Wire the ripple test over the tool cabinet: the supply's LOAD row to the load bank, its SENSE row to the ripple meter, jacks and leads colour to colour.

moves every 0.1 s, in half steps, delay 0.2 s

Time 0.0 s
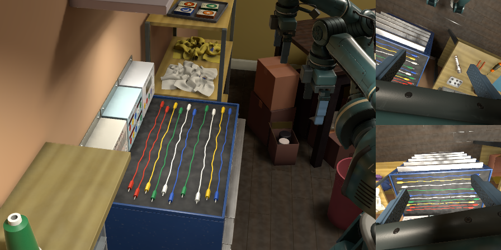C535 R577664588500600500502500400110e641645604 L583664505500600500501500400110e614633441

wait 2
R502500501
R505500504498502503500
R508500506495504504500
R512500511494504505500
R513502512492504507500e525510511
R516502512490506507500e530510510
R519502511488506509500e531516515
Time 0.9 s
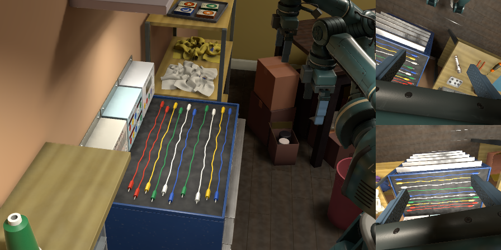C535 R578664589496600496500496400110e645647607 L583664505500600500501500400110e614633441

R519504514487506511500e532524521
R521506515486508509500e533528522
R522508514483508510500e535532523
R522508511481506513500e537536524
R521510508478504513500e537542524
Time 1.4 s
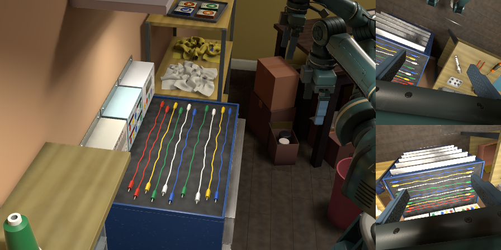C535 R584665593487598485494484402110e654654612 L583664505500600500501500400110e614633441

R521512505478504513500e533548526
R519514501476504512500e530552527
R514514498473502513500e527554527
R512514491473498513500e523558527
R511514485473496513500
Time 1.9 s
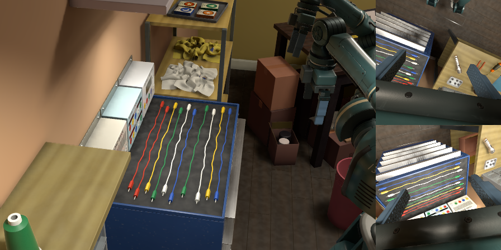C535 R589668595474590465493462408110e663667619 L583664505500600500501500400110e614633441

R508514479472494511500
R505516474473492510500
R501520468472490507500e488568526
R496530465474488498500e470570528
R486544462477488488500e448564527
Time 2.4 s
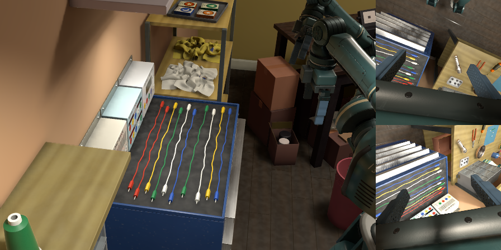C535 R592672590467574441503438421110e664685627 L583664505500600500501500400110e614633441

R471558459482488477500e432560525
R458566459489492472500e419548520
R449570458498496469500e414542516
R443566453505500469500e409528505
R438562449510504473500e408518497
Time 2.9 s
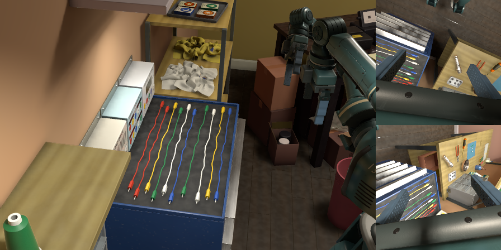C535 R585687579485566427497425433110e645700632 L583664505500600500501500400110e614633441

R437558447515508476500e413504493 Le500500500
R439550445520510480500e419490485
R441546442523510485500e415480480
R447546444527510487500e425472477
R453542448530512492500e435464474
